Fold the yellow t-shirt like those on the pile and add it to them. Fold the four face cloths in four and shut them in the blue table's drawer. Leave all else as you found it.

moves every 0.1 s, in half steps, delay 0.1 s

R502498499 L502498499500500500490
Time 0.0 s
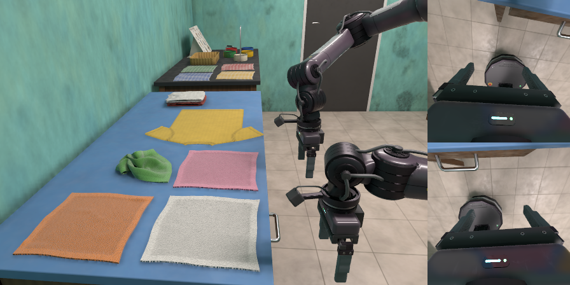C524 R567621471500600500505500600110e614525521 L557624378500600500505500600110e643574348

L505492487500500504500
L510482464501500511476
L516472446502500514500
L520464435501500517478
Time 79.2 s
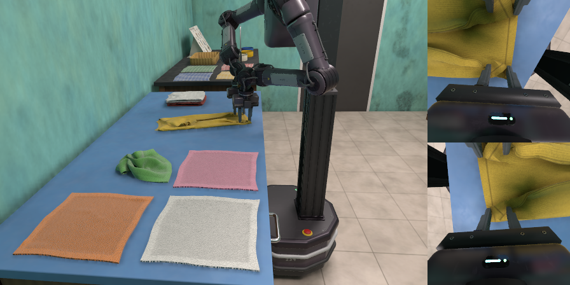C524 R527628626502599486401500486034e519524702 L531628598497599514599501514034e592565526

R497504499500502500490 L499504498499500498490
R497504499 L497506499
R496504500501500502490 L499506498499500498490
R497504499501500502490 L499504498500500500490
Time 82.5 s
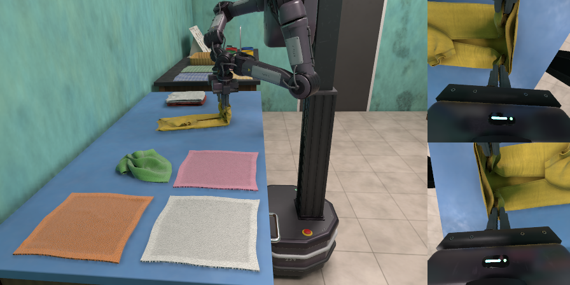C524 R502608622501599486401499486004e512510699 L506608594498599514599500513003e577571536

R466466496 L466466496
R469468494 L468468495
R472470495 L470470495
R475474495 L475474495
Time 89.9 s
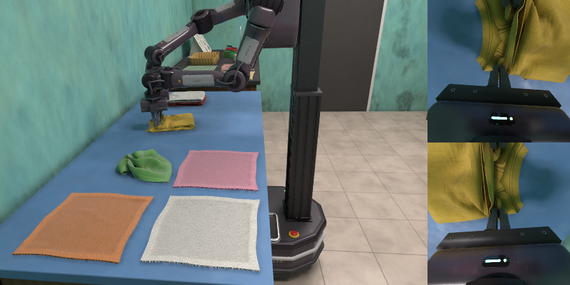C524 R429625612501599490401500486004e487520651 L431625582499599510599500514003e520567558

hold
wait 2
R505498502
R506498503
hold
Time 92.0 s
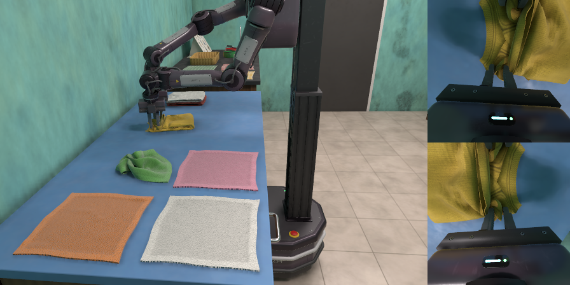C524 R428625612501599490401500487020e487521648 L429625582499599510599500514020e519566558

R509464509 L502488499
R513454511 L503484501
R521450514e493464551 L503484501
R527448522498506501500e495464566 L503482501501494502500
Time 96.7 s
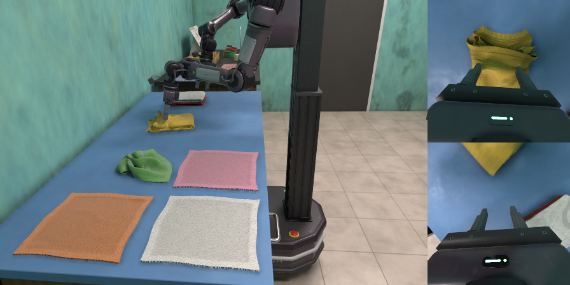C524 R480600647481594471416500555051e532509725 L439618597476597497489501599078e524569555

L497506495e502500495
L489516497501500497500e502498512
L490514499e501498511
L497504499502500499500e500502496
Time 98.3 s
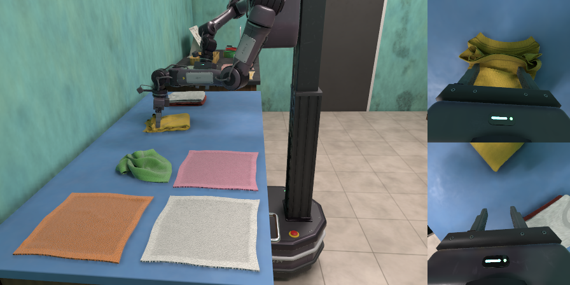C524 R480600647481594471416500555051e532509725 L429626595486599498488501599085e518566558

hold
hold
hold
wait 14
Le500502491
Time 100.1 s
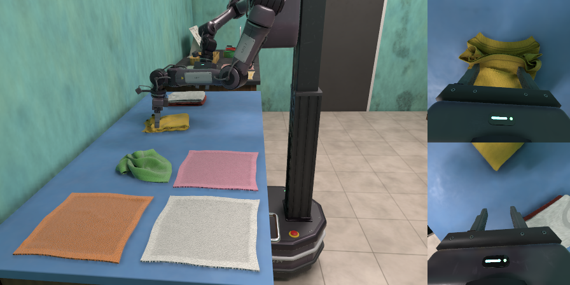C524 R480600647481594471416500555051e532509725 L429626595487599498488501599085e518566559

hold
Le498500488
hold
hold
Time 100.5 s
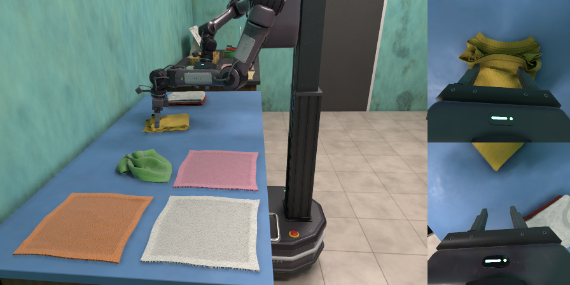C524 R480600647481594471416500555051e532509725 L429626595487599497488501599085e517566556

hold
hold
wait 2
B499500500
hold
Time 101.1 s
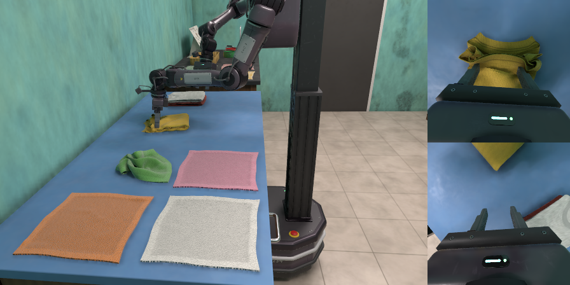C524 R481600647481594471416500555051e532509725 L429626595487599498488501599085e518566556

B498500500
B497500500
hold
B497500500
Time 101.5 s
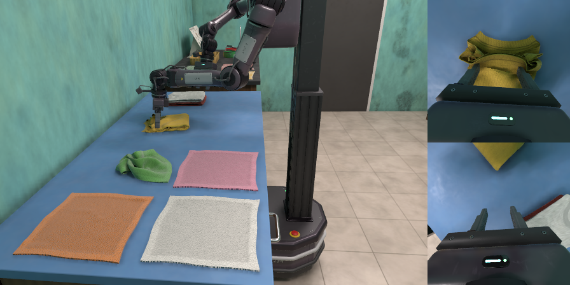C524 R482600647481594471416500555051e533509725 L430626595486599498488501599085e518566556

B497500500
B497500500
B496500500
B496500500
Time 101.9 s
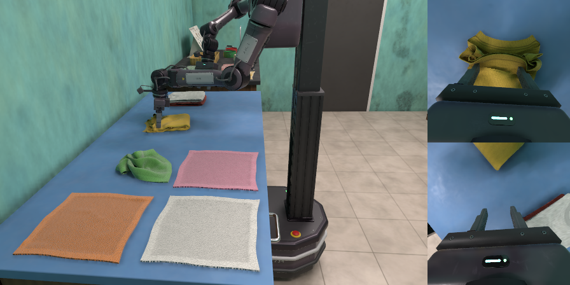C524 R483600646481594471416500555051e534509725 L431626595486599498488501599085e520566556

B496500500
B496500500
B495499500
B495499500
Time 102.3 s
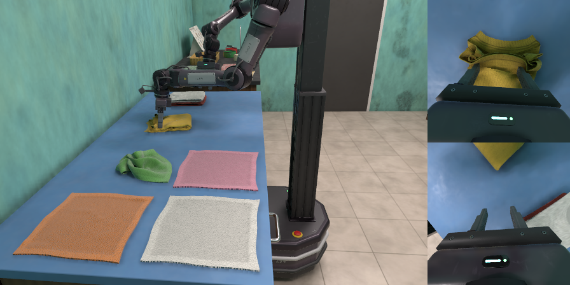C524 R485600646481594471416500555051e536509725 L433626595486599498488501599085e522566555

B495500500
B495500500
B495500500
B495500500
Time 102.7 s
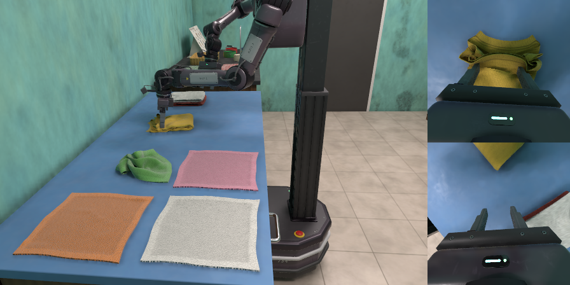C524 R487600646481594471416500555051e538509725 L436626595486599498488501599085e524566555

B494500500
B494500500
B495500500
B495500500
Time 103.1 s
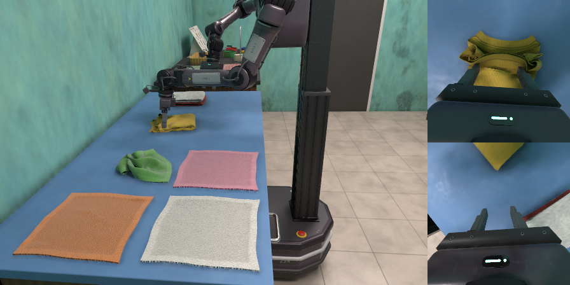C524 R490600646481594471416500555051e541509725 L438626595486599498488501599085e527566555

L504502498500500500500 B495500500
B495500500
B495499500
B494499500
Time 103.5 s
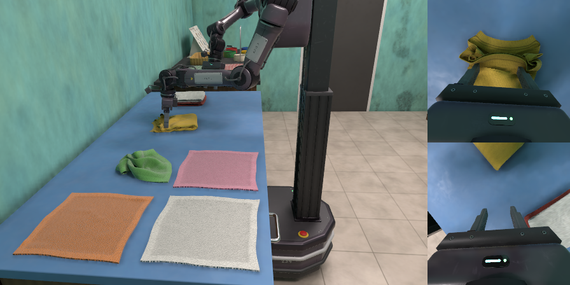C524 R492600646481594471416500555051e543509725 L440626594486599498488501599085e529566555

B495500500
B495500500
B496500500
B496500500
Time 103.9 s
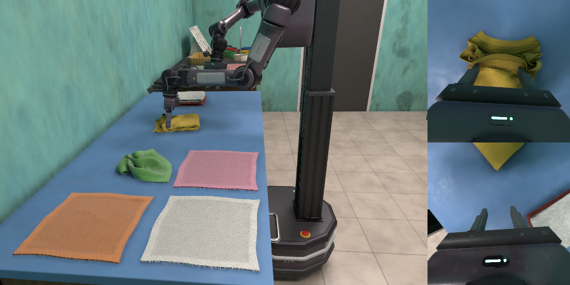C524 R494600646481594471416500555051e545509724 L443626594486599498488501599085e531566555

B496500500
B496500500
B496500500
B497500500
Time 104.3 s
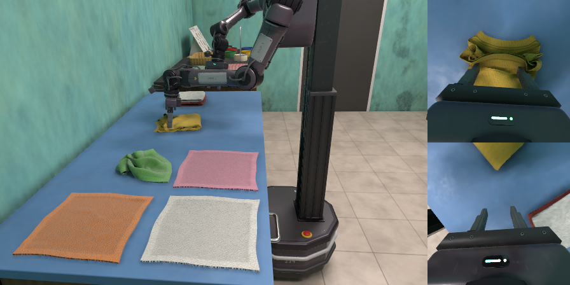C524 R496600646481594471416500555051e547509724 L444626594486599498488501599085e533566555

B497500500
B497500500
hold
B498500500
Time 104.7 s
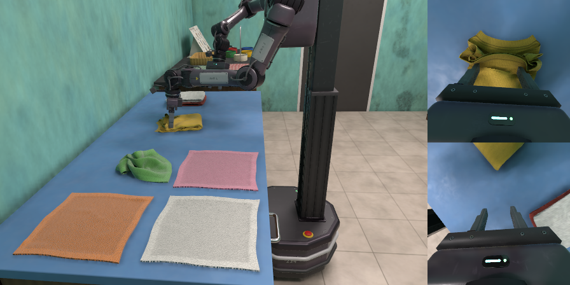C524 R497600646481594471416500555051e548509724 L445626594486599498488501599085e534566554

hold
B499500500
B499500500
hold
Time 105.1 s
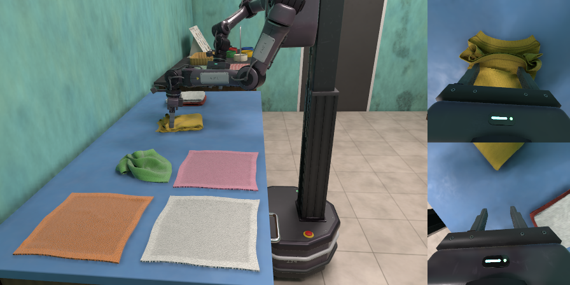C524 R497600645481594471416500555051e549509724 L446626594486599498488501599085e534566554

hold
hold
hold
B499500500
B498500500
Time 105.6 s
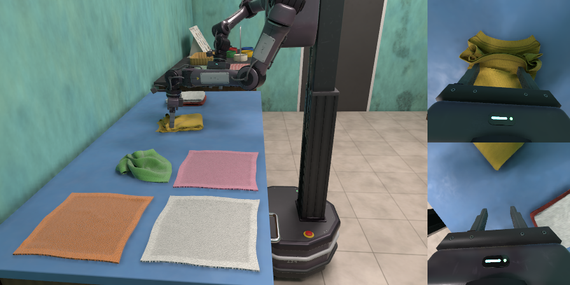C524 R497600645481594471416500555051e549509724 L446626594486599498488501599085e535566554

B498499500
B498499500
B497500500
B497500500
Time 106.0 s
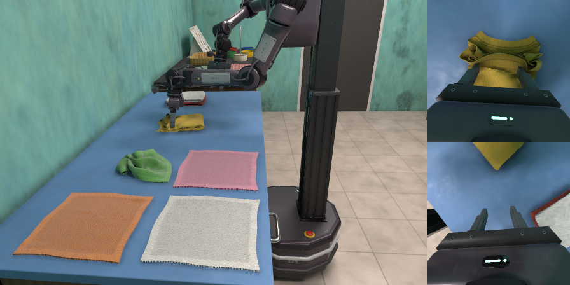C524 R499600646481594471416500555051e550509724 L447626594486599497488501599085e536566554

B497500500
B497500500
B496500500
B496500500
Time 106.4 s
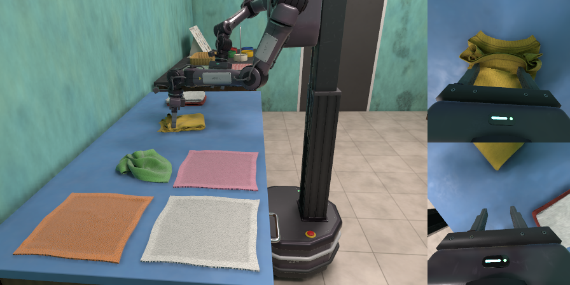C524 R500600645481594471416500555051e551509724 L449626594486599498488501599085e537566554

B495500500
B495500500
B495500500
B496500500
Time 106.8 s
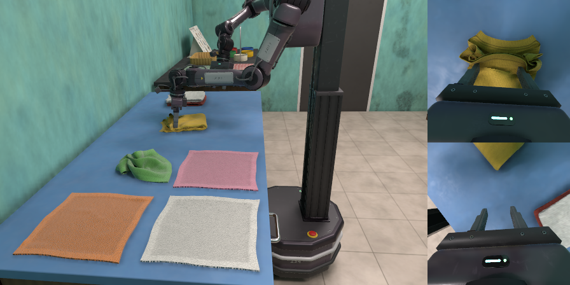C524 R502600645481594471416500555051e554509724 L451626594486599498488501599085e539566554

B495500500
B495500500
B495500500
B495499500
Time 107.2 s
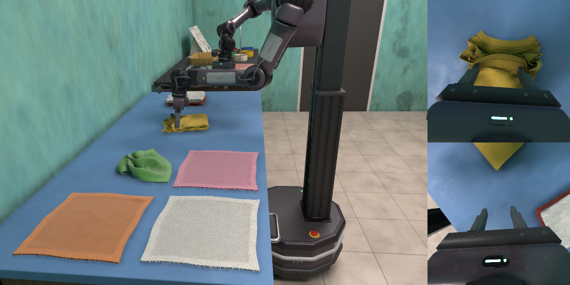C524 R504600645481594471416500555051e556509724 L453626593486599498488501599085e541566554

B494499500
B494500500
B495500500
B495500500
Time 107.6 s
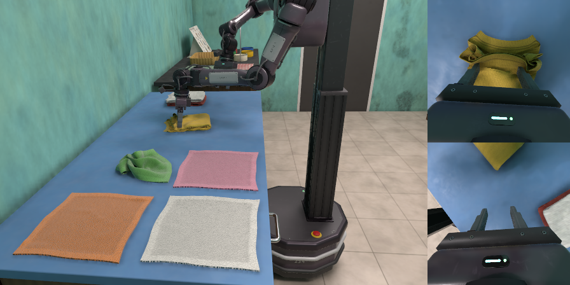C524 R507600645481594471416500555051e558509724 L456626594486599498488501599085e544566554

B495500500
B495500500
B495500500
B495500500
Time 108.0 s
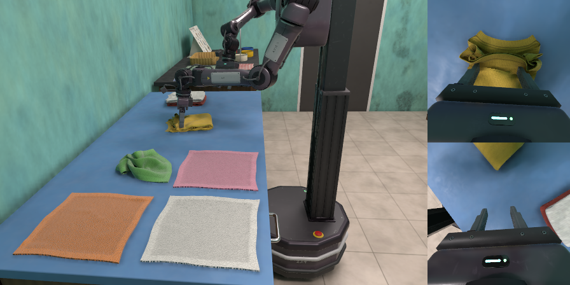C524 R509600645481594471416500555051e560509723 L458626593486599498488501599085e546566554

B495500500
B495500500
B496500500
B496499500
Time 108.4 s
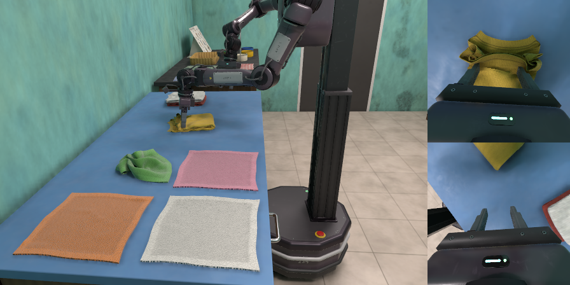C524 R511600645481594471416500555051e562509723 L460626593486599498488501599085e548566553

B496499500
B497500500
B497500500
hold
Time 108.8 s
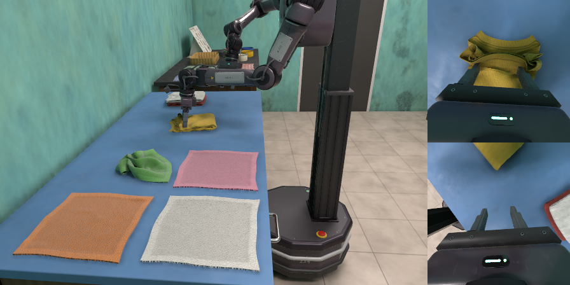C524 R513600645481594471416500555051e564509723 L461626593486599498488501599085e550566554

B498500500
B498500500
B498500500
hold
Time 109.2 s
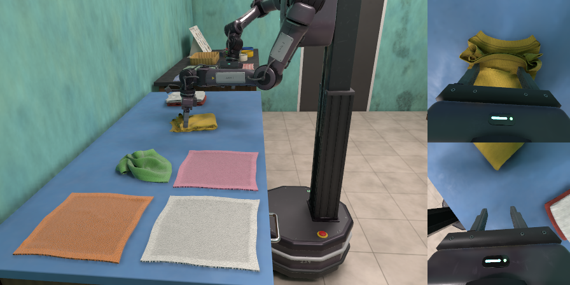C524 R513600645481594471416500555051e565509723 L462626593486599498488501599085e550566553

B499500500
hold
hold
hold
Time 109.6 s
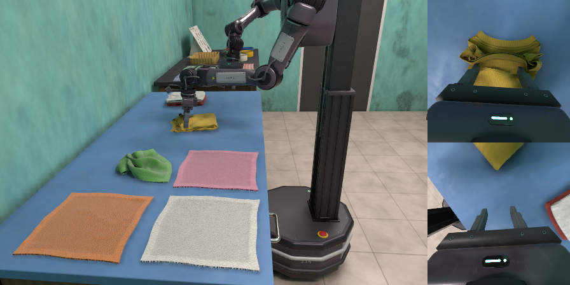C524 R514600645481594471416500555051e565509723 L462626593486599498488501599085e551566553

B499500500
hold
B498500500
hold
B498500500
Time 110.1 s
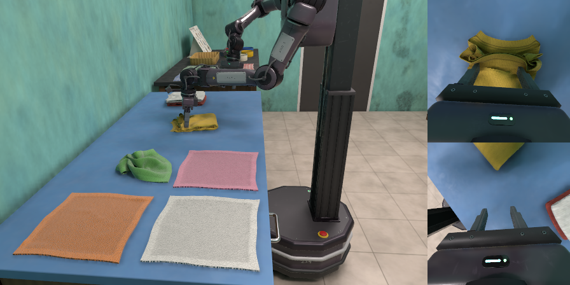C524 R514600644481594471416500555051e566509723 L463626593486599498488501599085e551566553

B497500500
B497500500
B497500500
B496500500
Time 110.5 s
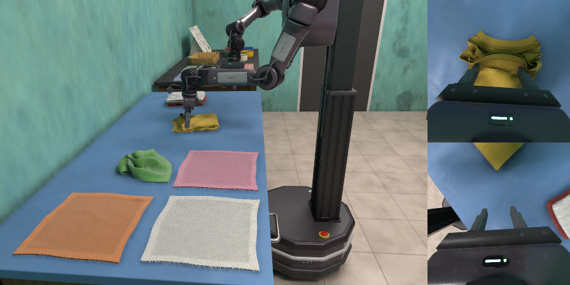C524 R515600644481594471416500555051e567509723 L464626593486599498488501599085e553566553

B496500500
B496500500
B496500500
B496500500
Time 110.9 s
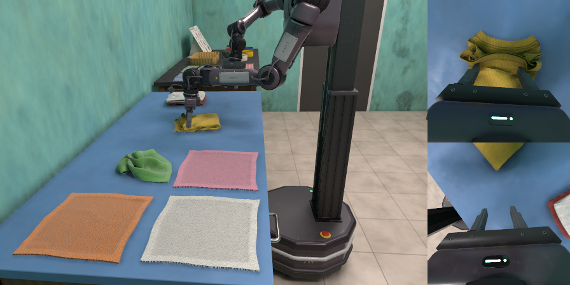C524 R517600644481594471416500555051e569509723 L466626593486599498488501599085e554566553

B495499500
B495499500
B495500500
B495500500
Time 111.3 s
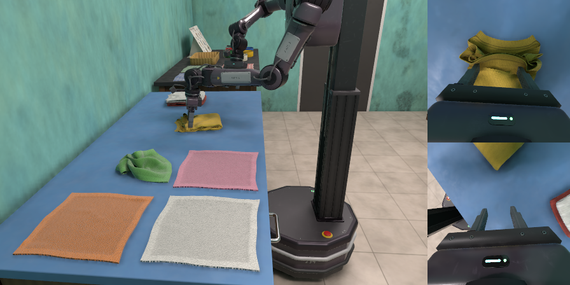C524 R519600644481594471416500555051e571509723 L468626593486599498488501599085e557566553

B495500500
B495500500
B494500500
B494500500
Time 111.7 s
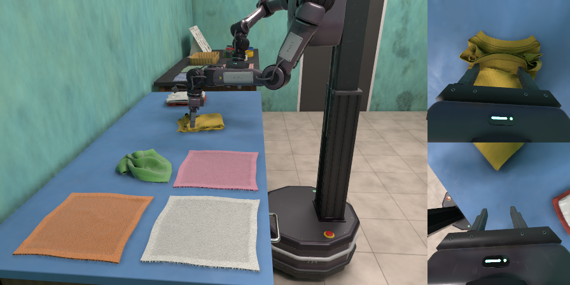C524 R521600644481594471416500555051e573509723 L470626592486599498488501599085e559566553

B495500500
B495500500
B495500500
B495500500
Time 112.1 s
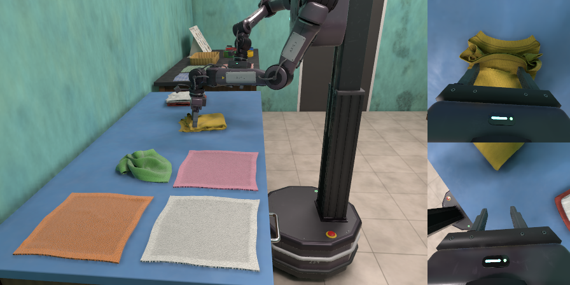C524 R524600644481594471416500555051e575509722 L473626592486599498488501599085e561566553

B495499500
B495499500
B495500500
B495500500
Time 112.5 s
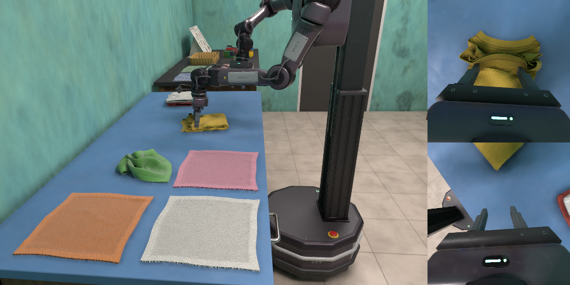C524 R526600644481594471416500555051e578509722 L475626592486599498488501599085e563566553

B496500500
B496500500
B496500500
B497500500
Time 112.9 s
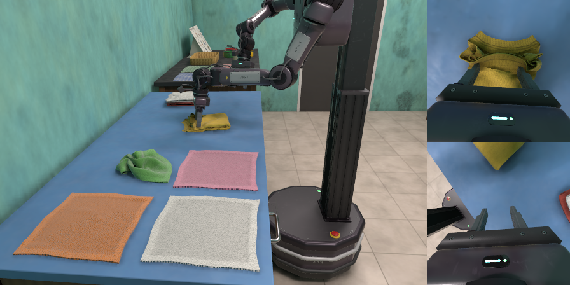C524 R528600644481594471416500555051e579509722 L477626592486599498488501599085e565566552

B497500500
B497500500
B497500500
hold
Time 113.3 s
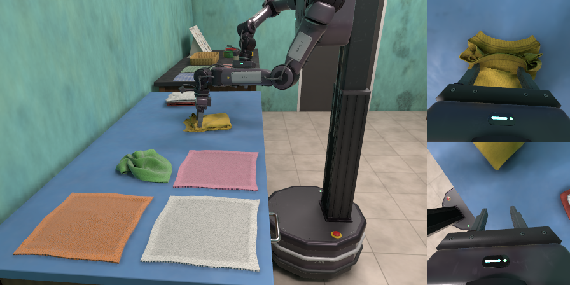C524 R529600643481594471416500555051e581509722 L478626592486599498488501599085e567566552

B499500500
B499500500
hold
B499500501
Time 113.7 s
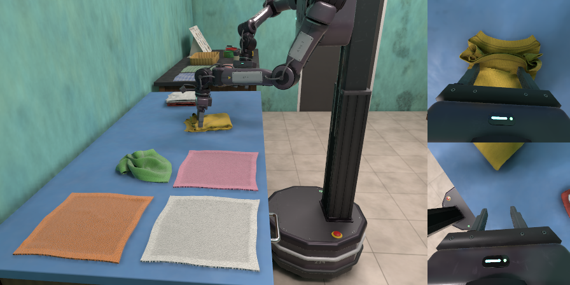C524 R530600643481594471416500555051e581509722 L478626592486599498488501599085e567566552

hold
hold
hold
B499500499
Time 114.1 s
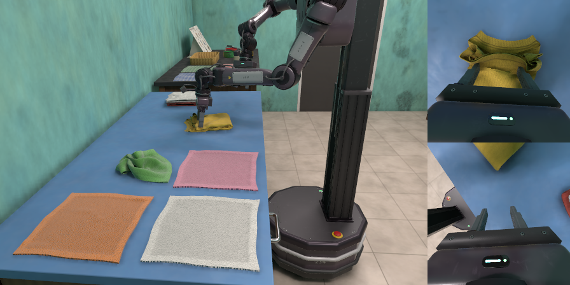C524 R530600643481594471416500555051e581509722 L479626592486599498488501599085e567566552

hold
B498500500
B497500500
hold
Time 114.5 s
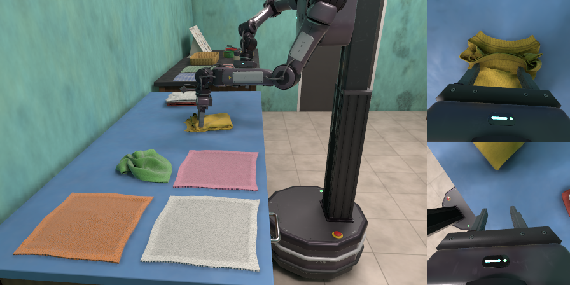C524 R531600643481594471416500555051e582509722 L479626592486599498488501599085e568566552

B497500500
B497499500
B497499500
B496500500
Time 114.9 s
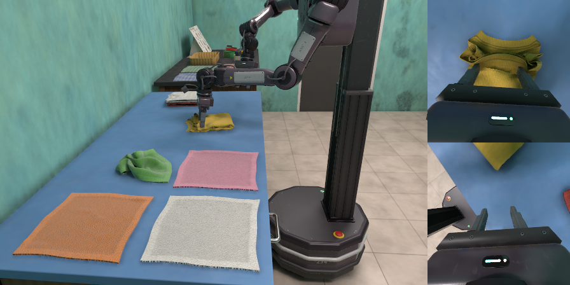C524 R532600643481594471416500555051e583509722 L481626592486599498488501599085e569566552

B496500500
B496500500
B495500500
B495500500
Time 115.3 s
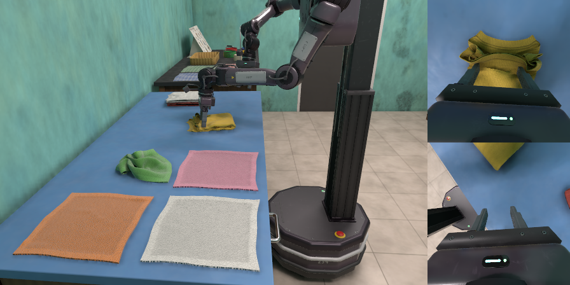C524 R534600643481594471416500555051e585509722 L482626592486599498488501599085e571566552

B495500500
B495500500
B495500500
B495500500
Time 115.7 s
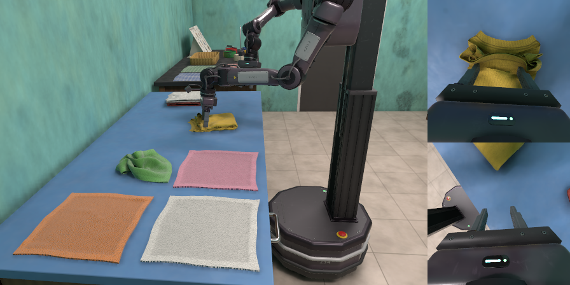C524 R536600643481594471416500555051e588509722 L485626591486599498488501599085e573566552

B495500500
B495499500
B494499500
B494500501
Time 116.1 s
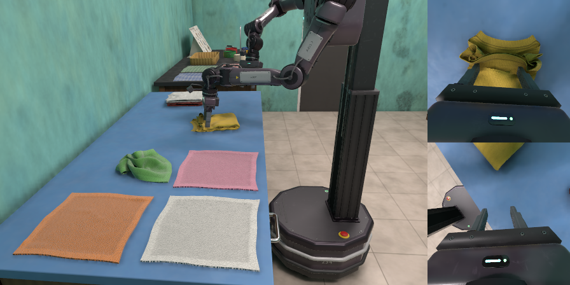C524 R538600643481594471416500555051e590509722 L487626591486599498488501599085e576566552

B495500500
B495500500
B495500500
B495500500
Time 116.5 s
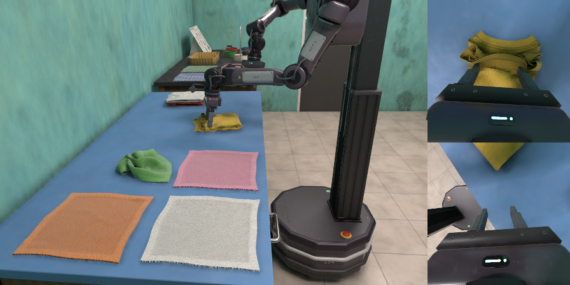C524 R541600643481594471416500555051e592509721 L489626591486599498488501599085e578566552

B495500500
B495500500
B495500500
B496500500
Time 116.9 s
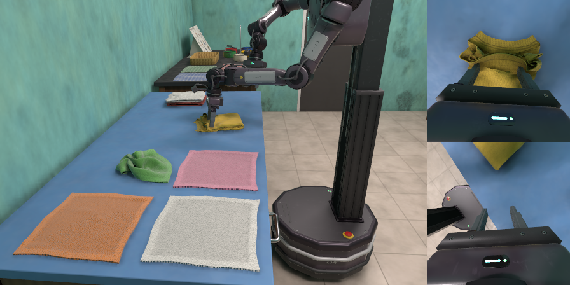C524 R543600642481594471416500555051e594509721 L492626591486599498488501599085e580566551

B496500500
B496500500
B497500500
B497499500
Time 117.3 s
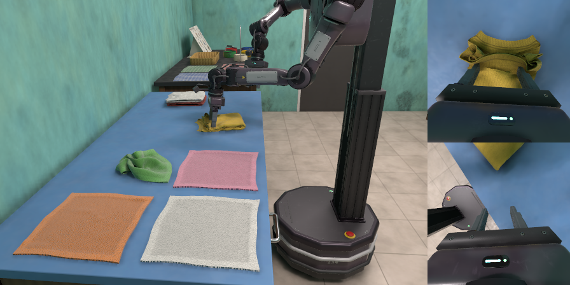C524 R545600642481594471416500555051e596509721 L493626591486599498488501599085e582566551

B497499500
B497500500
hold
B498500500
